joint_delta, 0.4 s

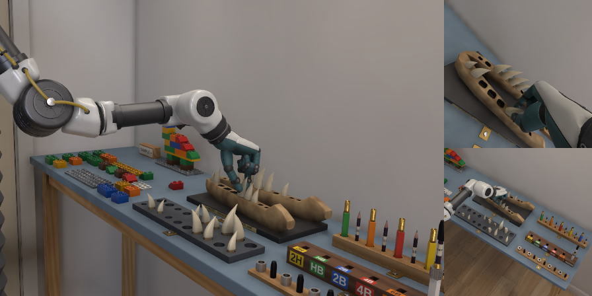R joints 21 23 71 10 -51 -3, 559 -462 881, 6 -23 -97, 99 -8 8, 0, tips 14 36 124, 16 58 126, 7 45 63, -10 43 56, -22 42 51. Torso joints 448. Base. Camera -250 -1221 1195, 68 70 -20, 72 -69 4

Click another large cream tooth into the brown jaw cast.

R499502536477458536508t500493500i499506499m500499505r500498503l501498502 B500500500
